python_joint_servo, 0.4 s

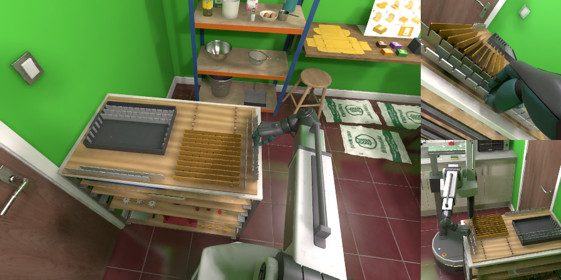R joints 9 79 102 50 -93 -106, 590 68 925, -2 25 -97, -6 97 25, 2, tips 15 40 121, 24 58 122, 6 56 122, -8 30 72, -17 31 64. Torso joints 698. Base. Head 10 53. Camera 26 184 1669, 59 11 -80, 18 -98 0
arm.servo_j([0.155, 1.387, 0.102, 0.868, -1.621, -1.847])
arm.gripper.move(0.002)
arm.move_thumb(0.015, 0.040, 0.121)
arm.move_index(0.024, 0.058, 0.122)
arm.move_middle(0.006, 0.056, 0.122)
arm.move_ring(-0.008, 0.030, 0.072)
arm.move_little(-0.017, 0.031, 0.064)
torso.move(0.698)
base.move(0.000, 0.000, 0.000)
head.move(0.182, 0.933)

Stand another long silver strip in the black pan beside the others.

arm.gripper.move(0.005)
arm.move_thumb(0.015, 0.037, 0.122)
arm.move_index(0.024, 0.057, 0.122)
arm.move_middle(0.006, 0.058, 0.123)
arm.move_ring(-0.009, 0.031, 0.077)
arm.move_little(-0.018, 0.032, 0.069)
